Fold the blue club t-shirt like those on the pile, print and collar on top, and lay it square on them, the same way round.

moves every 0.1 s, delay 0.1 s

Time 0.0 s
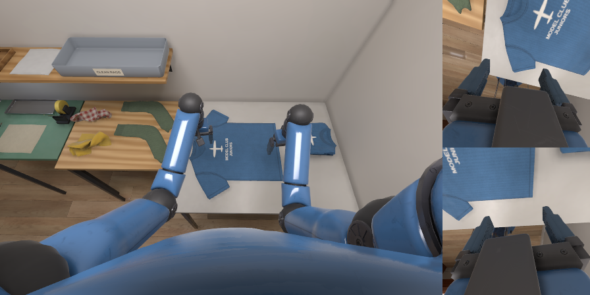C561 R563685350500600500599500511094e554650274 L476680357500600500599500511094e456642282

hold
B502497498
B508489493
B516479487
B522470482
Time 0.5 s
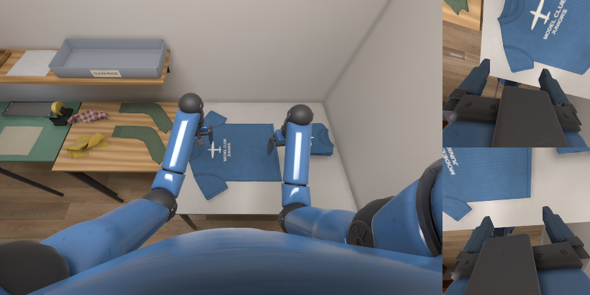C561 R564684350501600501599499511094e555650275 L477679357500600500599500511094e457642283

B526464478
B528461476
B527462477
B524466480
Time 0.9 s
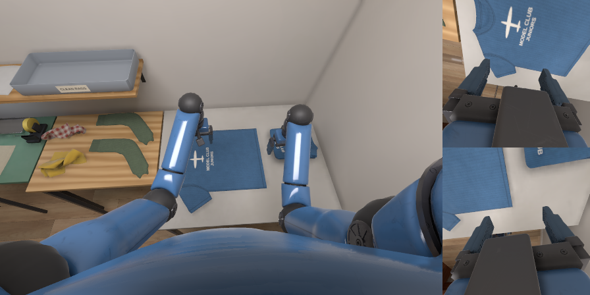C561 R562685349500600500599500511094e551650271 L475680356500600500599500511094e453642279

L497498496 B519473484
B512483489
B505493495
hold
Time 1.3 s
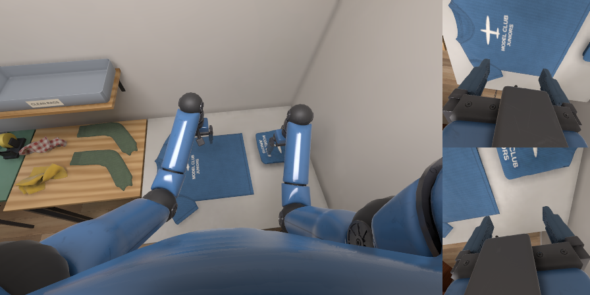C561 R562685349499600500599501511094e552650273 L475680356499600499599501511094e454642281

hold
R495498502500496500500 L493499500500496500500 B500499500
R494499506500492500495 L491500503500492500495
R495500510500490500500 L490501506500490500500
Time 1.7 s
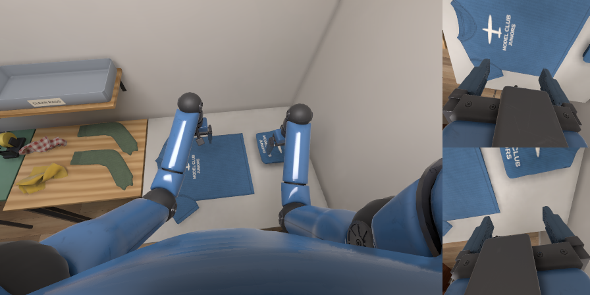C561 R562684351500600500599500515094e556650275 L475680358500600500599500515094e457642283

R494501511500489500492 L489501506500489500492
R490499510500488500500 L485500505500488500500
R487497510500487500500 L481499504500487500500
R486497511500486500500 L480499504500486500500
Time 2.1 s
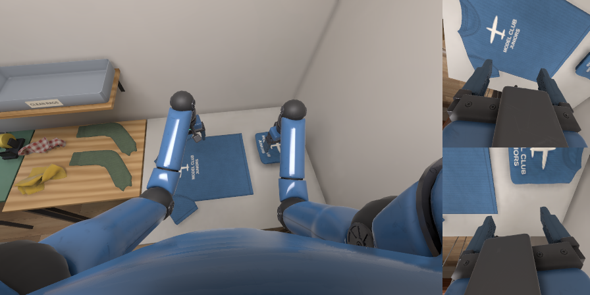C561 R557684354500600500595500533086e553649277 L468680359500600500595500532086e453642283

R487498511500485500495 L480500505500485500495
R488499513501484500500 L480500506501484500500
R488499514501483500500 L481501507500483500500
R487498514500483500500 L480501507500483500500
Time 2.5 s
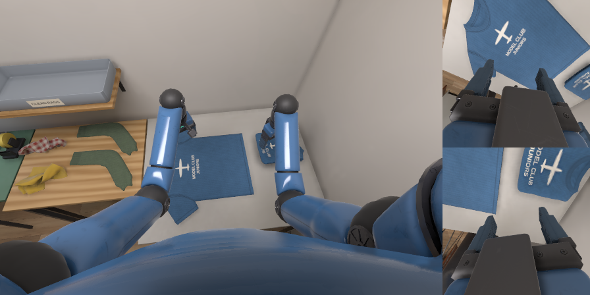C561 R552684360500600500584500554081e552647283 L459680362500600500584500554081e451641285

R486498514500483500495 L478500507500483500495
R485498514500482500500 L477500506500482500500
R485498514500482500500 L477500506500482501500
R485497515500482501500 L477500507500482501500
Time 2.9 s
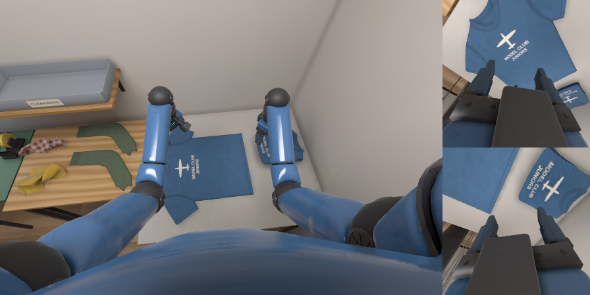C561 R546683367500600500566500575076e550645289 L450680365500600500566500575076e447640287

R486498515500482501495 L478500507501482500495
R486498515500482500500 L478500507501482500500
R486498514501483500497 L478500507500482500497
R486498513501483500500 L479500506500483500500
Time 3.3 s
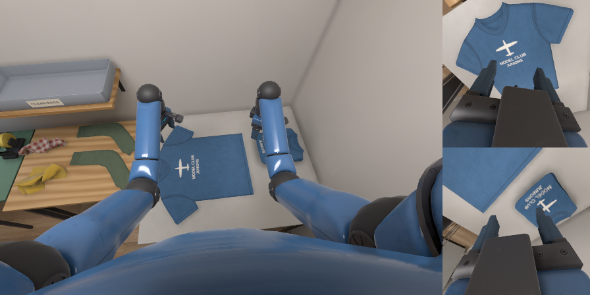C561 R539682373500600500543500590068e548642295 L440680368500600500543500590068e443639289

R486498513500483500500 L479500506500484500500
R487498513500484500500 L480500506500484500500
R487498513500485500495 L481499506500484500495
R488498512500486500500 L482500505500485500500
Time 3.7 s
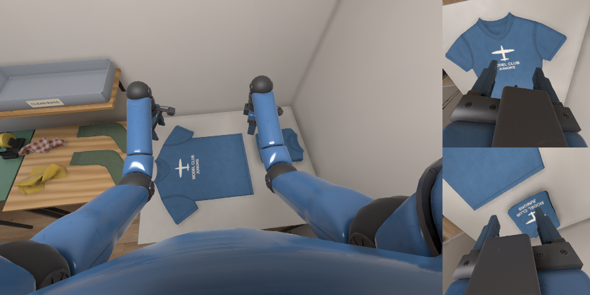C561 R533682379500600500519500598063e545638301 L431681371500600500519500598063e440636292

R490498511500486500500 L483500505501487501500
R490499510501487501500 L484500504501488501500
R490499509501489501495 L485500504500488500495
R492498507500490500500 L488500503500490500500
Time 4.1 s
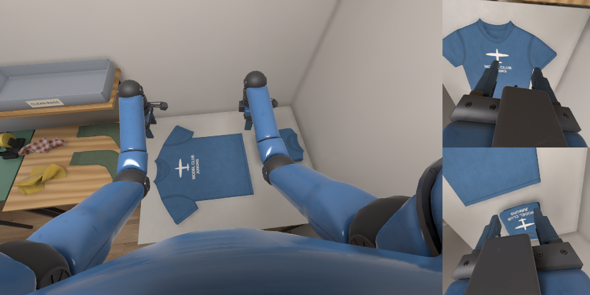C561 R528681384499600500498500600058e543635306 L423681373500600501498499600058e436635294

R494498506500491500500 L490499503500492500500
R496499504 L494499502500495500500
R499500501500499500500
L500500499
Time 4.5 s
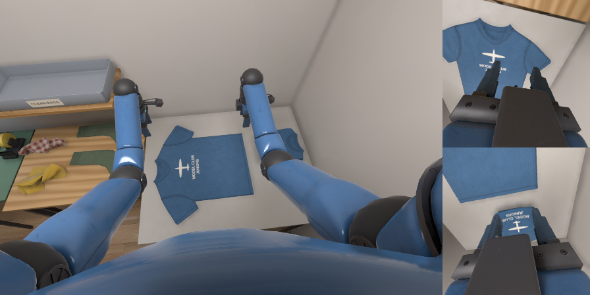C561 R526681387499600500488500599058e542633308 L419681374500600500488500599058e435633296

hold
hold
hold
R500501500 L500501500
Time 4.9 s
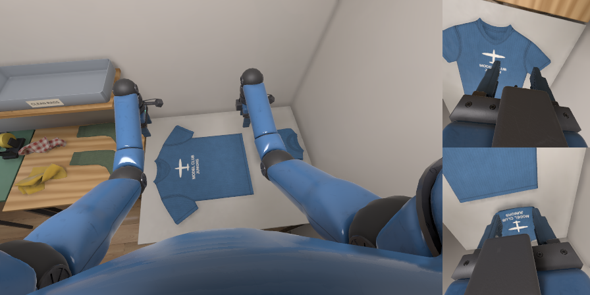C561 R526681387499600500488500599058e541633309 L419681374500600500488500599058e434633296

R500505500e500505500 L500505500e500505500
R500511500e500512500 L500511500e500512500
R500516500e500518500 L500516500e500518500
R500520500e500521500 L500520500e500520500
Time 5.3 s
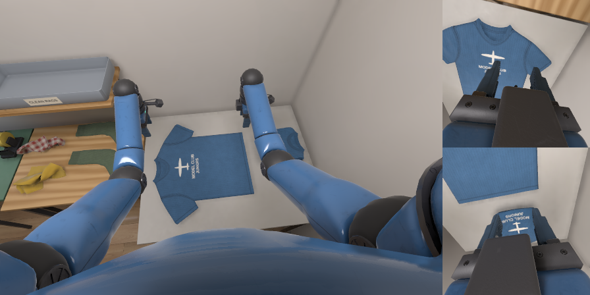C561 R526681387500600500488500599058e541632309 L419681374500600500488500599058e434632296

R500524500e500522499 L500524500e500521499
R500525500e500521499 L500526500e500521499
R500522500e500521499 L500523500e500521499
R500521500e500521499 L500521499e500521499
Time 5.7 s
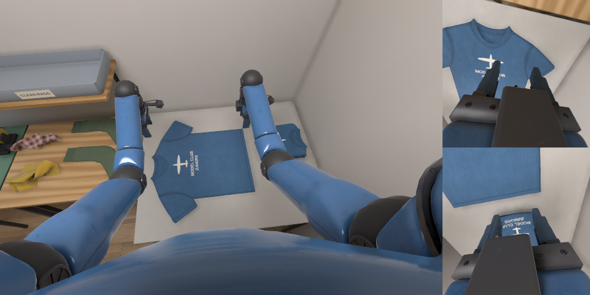C561 R526682387500600500488500599058e541632308 L419683374500600500488500599058e434632296

R500520500e500521499 L500519499e500521500
R500519499e500521499 L500519500e500521500
R500519500e500521499 L500520500e500521500
R500521500e500521500 L500520500e500521500
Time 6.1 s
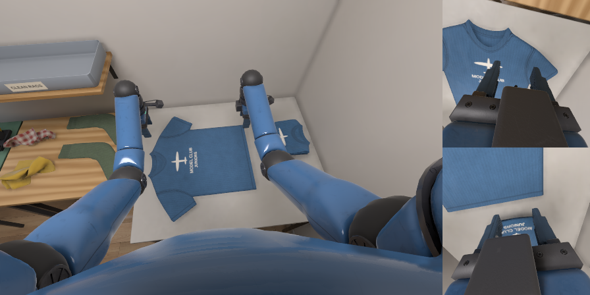C561 R526682387500600500488500599058e541632309 L419682374500600500488500599058e434632296

R500521500e500521500 L500520500e500521500
R500521500e500521499 L500521500e500521500
R500520500e500521499 L501521500e500521500
R500520499e500521499 L501520499e500521500
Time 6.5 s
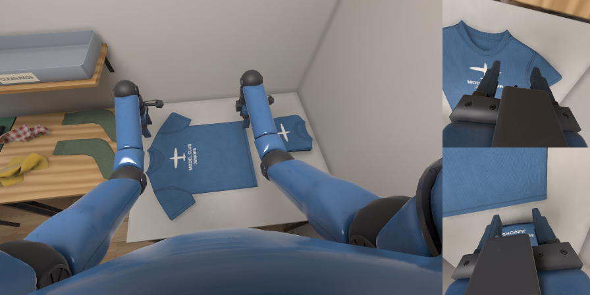C561 R526682387500600500488500599058e541632308 L419683374500600500488500599058e434632296

R500520499e500521499 L500519499e500521500
R500520500e500521500 L500520500e500521500
R500520500e500521500 L500520500e500521500
R500518500e500521500 L500518500e500521500
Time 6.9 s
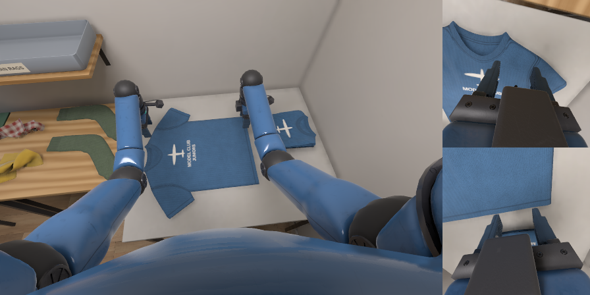C561 R526682387500600500488500599058e541632309 L419682374500600500488500599058e434632296

R500513500e500520500 L500514500e500519500
R500507500e500512500 L500508500e500512500
hold
hold
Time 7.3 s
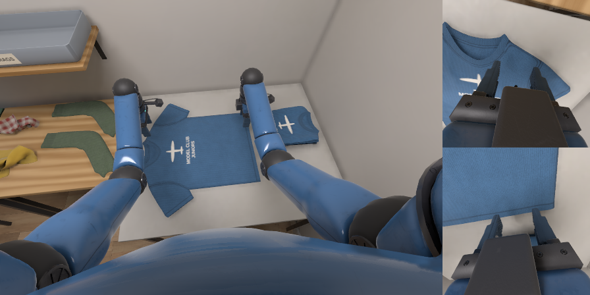C561 R526680387500600500488500599058e541632308 L419681374500600500488500599058e434633296

hold
hold
hold
R501509501 L500508501
R502517502 L500516502
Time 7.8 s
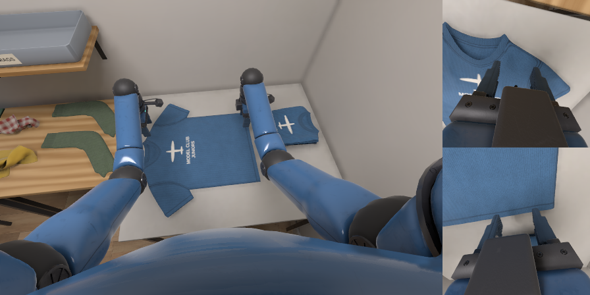C561 R526680387499600500488500599058e541633309 L419681374500600500488500599058e434633296

R502518502 L501518503
R501516502 L501516503
R501514502 L501514502
R501513502 L500512502
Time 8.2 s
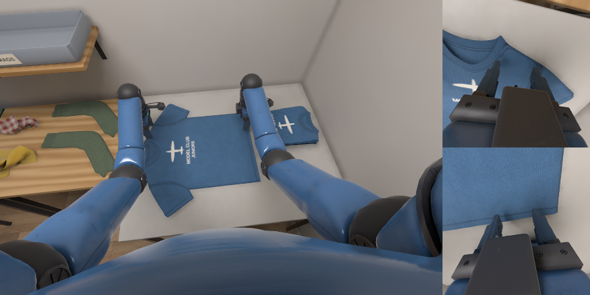C561 R527688388500600500488500599058e542632309 L420688375500600500488500599058e434632297

R501511502 L500510502
R501509501 L500509502
R501508501 L501508502
R501507501500500499500 L501506501
